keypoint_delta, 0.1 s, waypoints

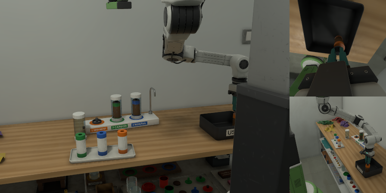R 452 473 1383, 0 100 0, 81 0 58, 14. Base. Camera 613, 0 28 96, 100 2 0

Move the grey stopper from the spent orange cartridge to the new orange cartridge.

R450486482513501508487501494 B500500500
